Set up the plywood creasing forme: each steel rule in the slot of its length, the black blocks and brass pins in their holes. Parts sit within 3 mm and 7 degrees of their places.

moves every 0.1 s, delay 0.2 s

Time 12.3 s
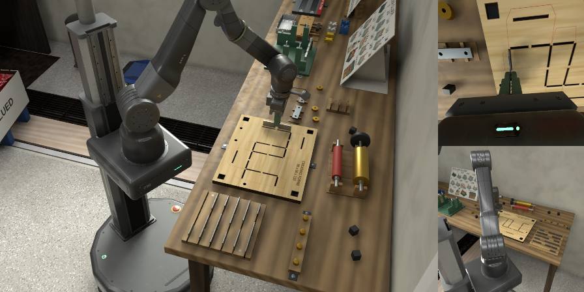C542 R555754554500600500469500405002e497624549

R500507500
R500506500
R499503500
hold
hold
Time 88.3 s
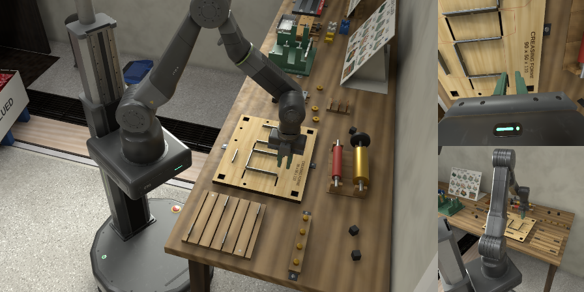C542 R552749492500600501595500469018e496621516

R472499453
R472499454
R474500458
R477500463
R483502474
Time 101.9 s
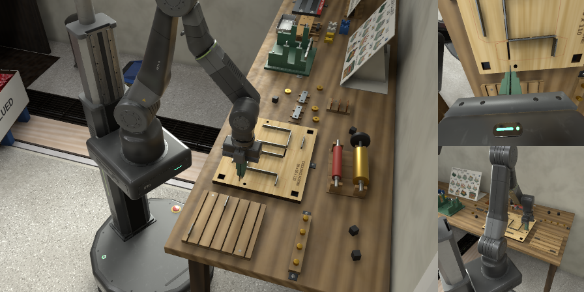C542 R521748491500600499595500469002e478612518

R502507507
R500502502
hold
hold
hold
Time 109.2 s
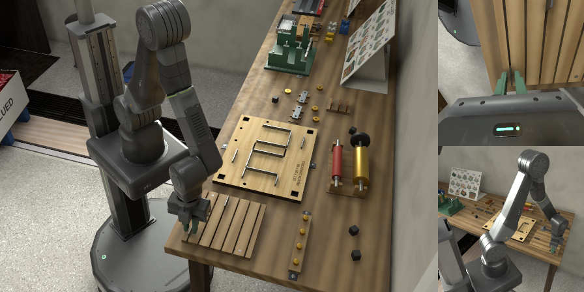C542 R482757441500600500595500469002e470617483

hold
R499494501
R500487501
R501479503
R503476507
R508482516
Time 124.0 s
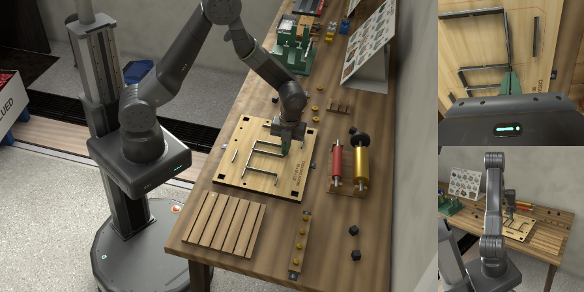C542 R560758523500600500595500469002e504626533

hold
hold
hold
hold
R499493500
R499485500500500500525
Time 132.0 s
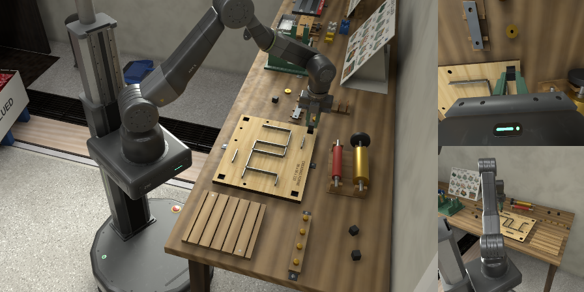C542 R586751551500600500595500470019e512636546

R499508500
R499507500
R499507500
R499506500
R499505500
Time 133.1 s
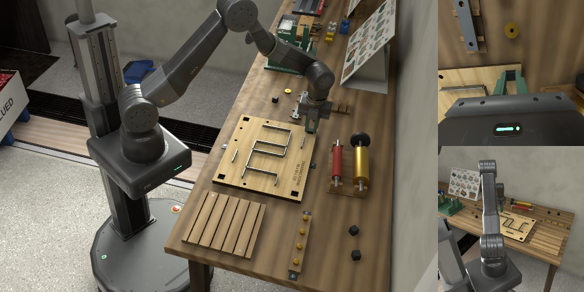C542 R586758550500600500595500470019e515639547

hold
hold
hold
R499494500
R498488501500500500510
R495481506500501500500
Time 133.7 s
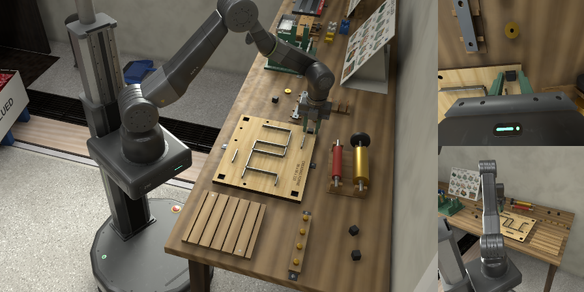C542 R586758551500600500595500470032e515639547

R492477513500502500500
R487483524500503500500
R482492533500504500500
R478497539500505500500
R476498543500507500500
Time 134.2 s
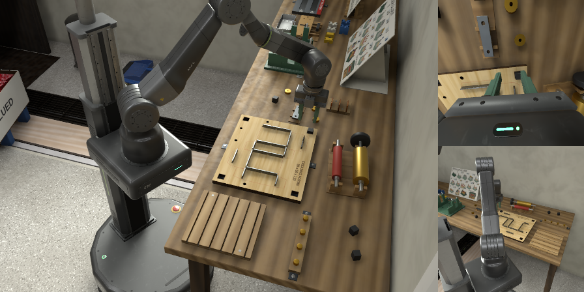C542 R581749561500600500594500465042e508634551

R475499544500508500500
R476500544500508500500
R476499544501508500500
R476499543501507500500
R479500538500505500500
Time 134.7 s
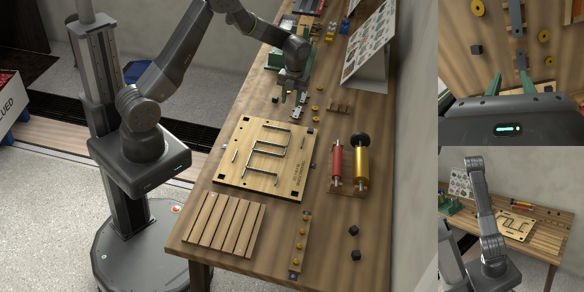C542 R568749585501600500588499452042e499631563

R482502532500504501500
R487506522501503501500
R492508513
R497506505
R499502501500500500500
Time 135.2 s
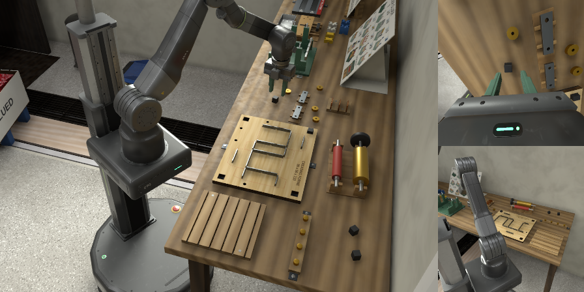C542 R560751601500600500584500446042e495632571

hold
hold
R500504500500501500500
R499509500500502500500
R499512500500502500500
R499511500
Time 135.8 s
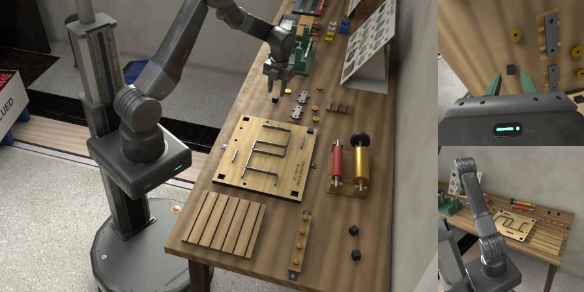C542 R559754601500600500584500445042e496634572

R500509499
R500506499
R499503499
hold
hold
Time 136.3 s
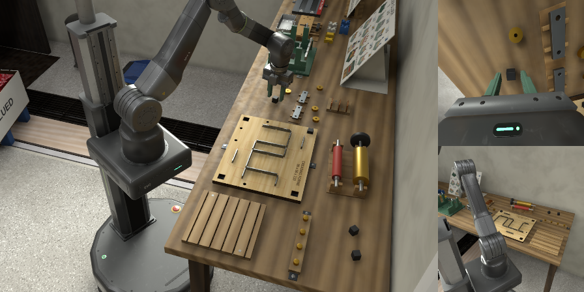C542 R559759602500600500583500444042e498636574

R500499499500501500460
R500499499500501500460
R500500499500500499460
hold
hold
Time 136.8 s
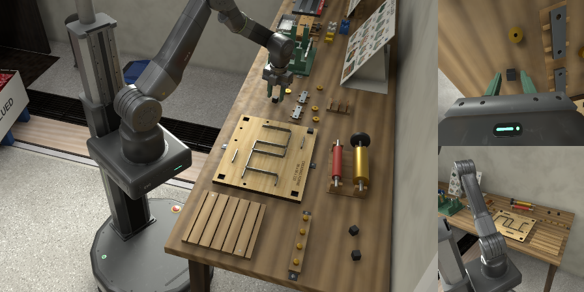C542 R559759602500600500582500443042e498636574

R500499500501500500473
hold
R499499499
R499499499
hold
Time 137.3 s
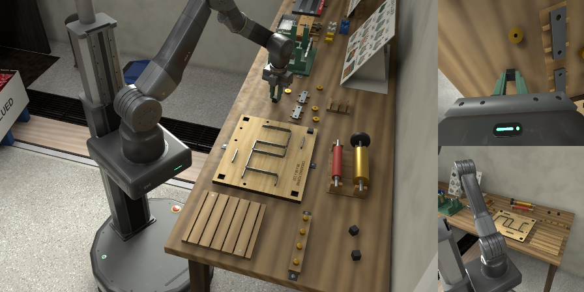C542 R559759602500600500583500444019e498636574

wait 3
R500493499
R499486499
R497478497
R494474494500499500500
R487478486500497500500
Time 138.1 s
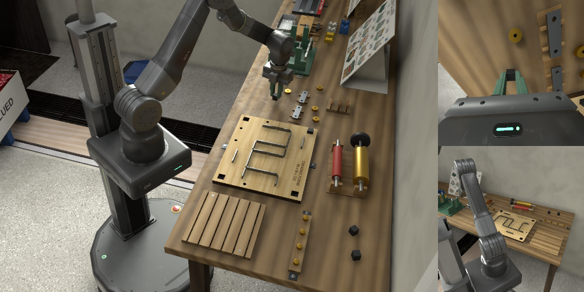C542 R559753601501600500583500444019e496633572

R479487477499494501500
R471494469500492501500
R466498464500491500500
R463500461500490500500
R463500461500489500500
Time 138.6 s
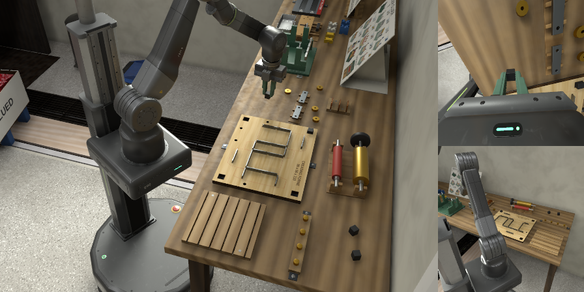C542 R546747588500600500589500454019e486622562

R466502464499491500500
R471504470499493500500
R480508479500495500500
R488510486500497500500
R494507493
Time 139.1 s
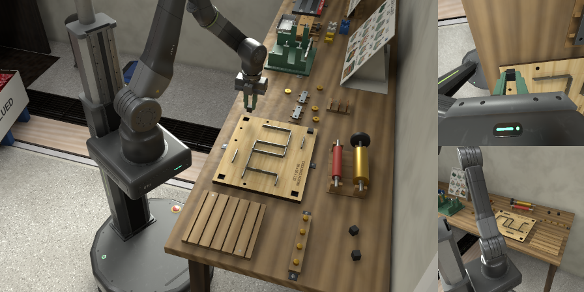C542 R530749571501600500595499468019e478615554

hold
hold
hold
R500503499
R500508499
R500509499
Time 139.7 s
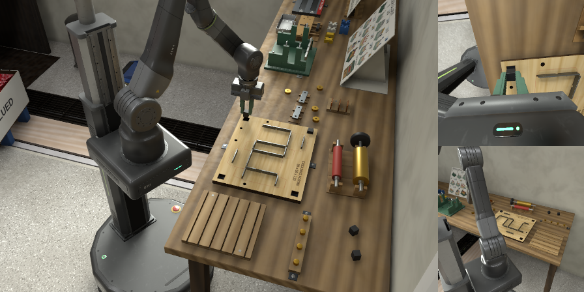C542 R528752569501600500595499469019e479616554

R499508499
R499507499
R499507500
R499507500
R500506499
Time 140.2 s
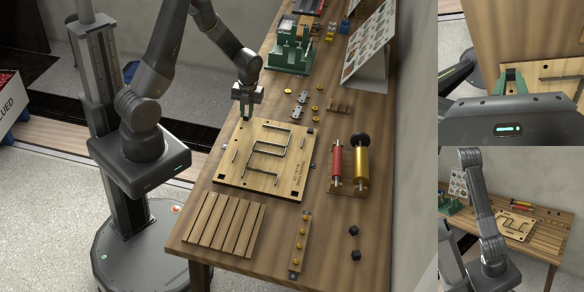C542 R528756569501600500595499469019e482618557

R500503499
hold
hold
R499500499500500500513
hold
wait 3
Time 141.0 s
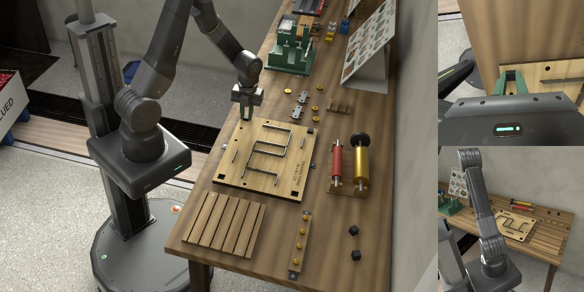C542 R528758569501600500595499469021e483619558

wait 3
R500494499
R501486498500500500510
R504473491500501500500
R508464483500502500500
R514462473500503500500
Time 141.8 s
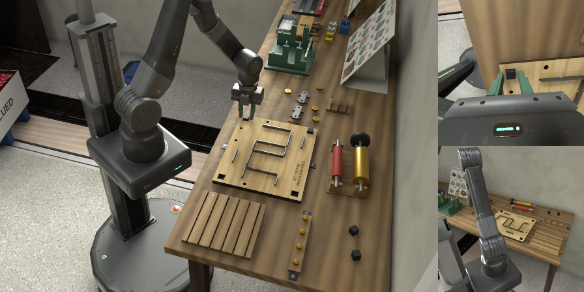C542 R529754568500600500595500469032e479616554

R519467465500504500500
R524477459500506500500
R525487454500507500500
R526495452500508500500
R527498452500509500500
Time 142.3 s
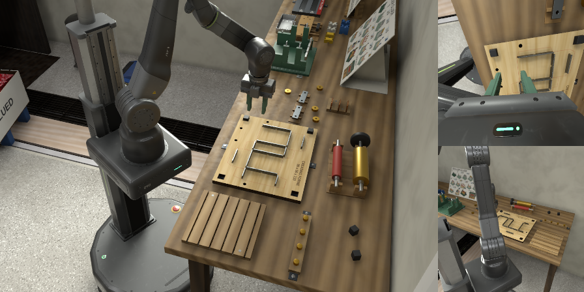C542 R539737551501600500592500461042e476612540

R527500452499509500500
R526500452499509500500
R526500452499509500500
R526500452500509499500
R526500452500510499500
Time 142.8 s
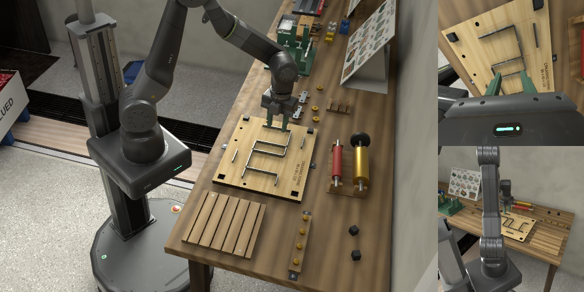C542 R554736524500600500584501446042e487616530

R526500452499510500500
R526500453499509500500
R526499453499509499500
R526499452500509499500
R526499453500509500500
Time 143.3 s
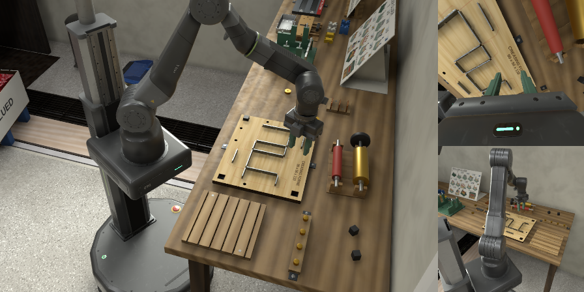C542 R569737498500600500573500432042e499623519

R526499453499509500500
R525499453499509500500
R525500453500509499500
R526502453500509499500
R525508454500508500500
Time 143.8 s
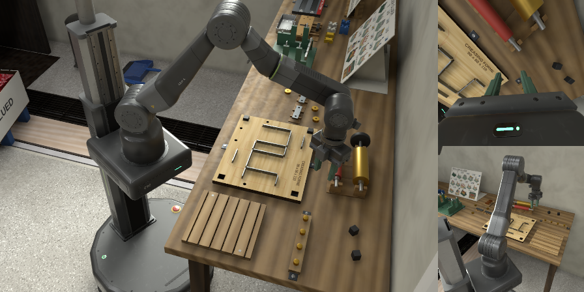C542 R584736471500600500560500420042e512635505

R523517457499507500500
R521526461499506499500
R518530466500504499500
R513525476500503499500
R508516485
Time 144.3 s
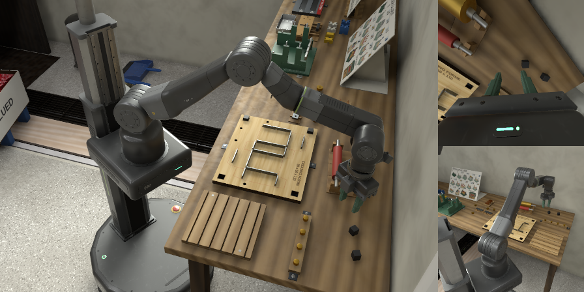C542 R598746447500600500548500412042e525657492

R503506494
R499501498
hold
hold
R499504500500501500500
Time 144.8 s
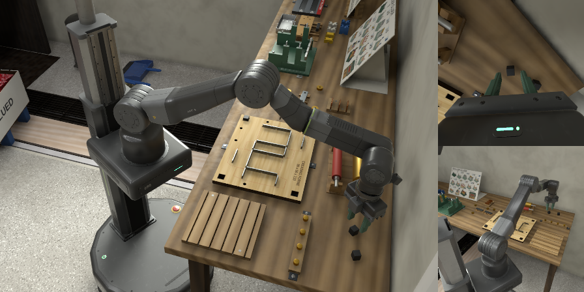C542 R601752441500600500547500412042e527663489

R499509500500502500500
R498511500500502500500
R498511501
R498509501
R499506500
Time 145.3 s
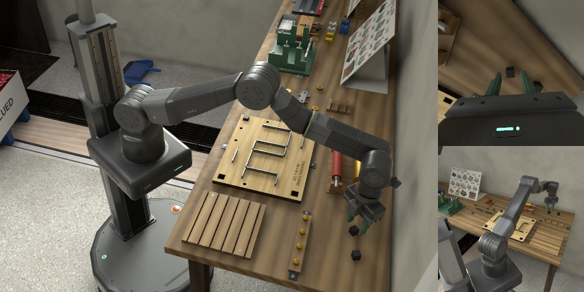C542 R601756441500600500545500411042e528665489

R499502500
hold
R498499500500500500460
R498499500500500500460
R499499500500500500460
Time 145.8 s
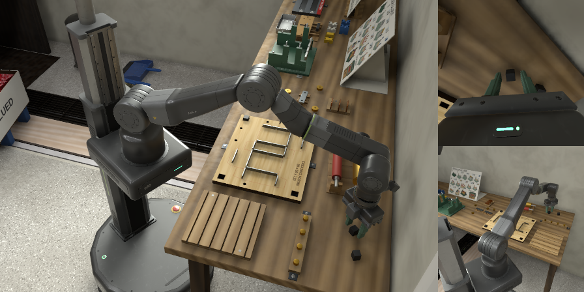C542 R601759442500600500545500410042e528666489

R499499500500500500473
hold
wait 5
R498499501
hold
hold
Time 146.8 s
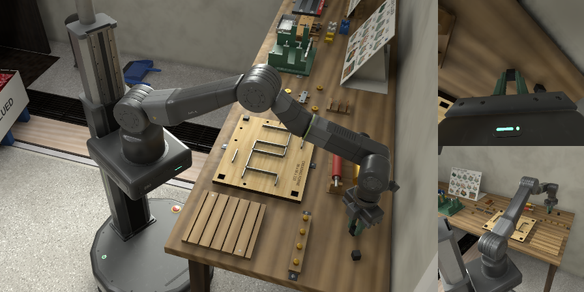C542 R601759442500600500545500410019e528666489

hold
R499492500
R498485500
R495476502
R490472505500499500500
R480477511500496500500
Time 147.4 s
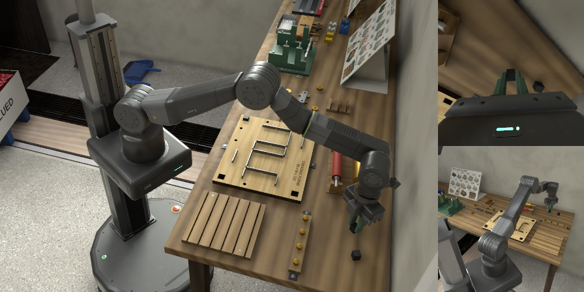C542 R600753442500600500545500410019e527662489

R470488516500494500500
R460495522500492500500
R453498526500489500500
R450498527500488500500
R450499527500488500500
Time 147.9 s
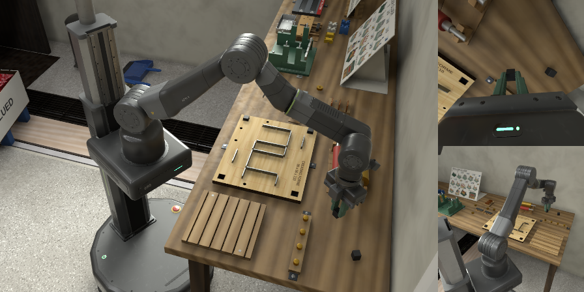C542 R583747452501600500556500417019e515642496

R450499527500488501500
R450499527500488501500
R450499527501488500500
R450499527501488500500
R450499527500488501500
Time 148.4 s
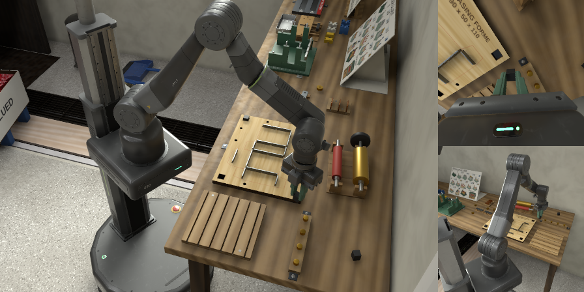C542 R556747467501600500574499433019e499625504

R450500527500488501500
R451500527500488500500
R451499527500487500500
R450499527500488500500
R451499527500489500500
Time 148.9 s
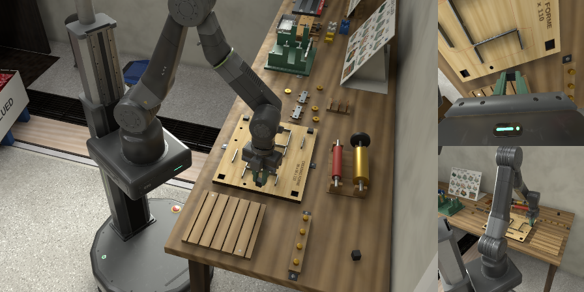C542 R529747482501600500588499452019e482614512

R455501525501490501500
R461504521501491501500
R472509515500494500500
R483511509500497500500
R492507504
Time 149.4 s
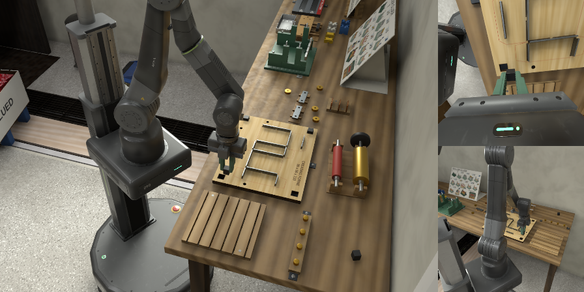C542 R506749494501600500595499468019e470609518

R497502501
hold
hold
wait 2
R501500500
hold
